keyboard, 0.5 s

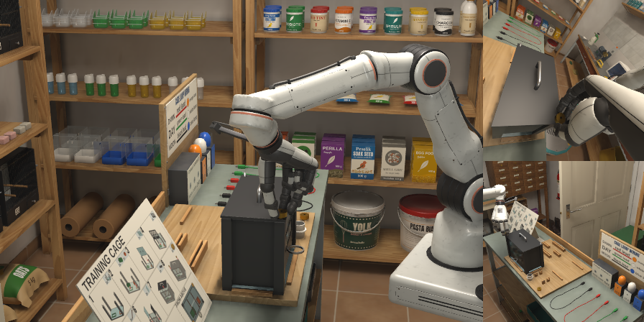R 88 646 1549, 0 100 0, 64 0 77, 26, tips 21 42 176, 33 90 178, 8 88 177, -15 61 80, -31 60 72. Base. Camera 889, 0 32 95, 100 1 0

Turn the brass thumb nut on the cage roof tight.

> d1 r3 q46 z3 thumb 0 1 0 index 0 2 0 middle 1 2 1 ring 1 -3 9 little 0 -3 9
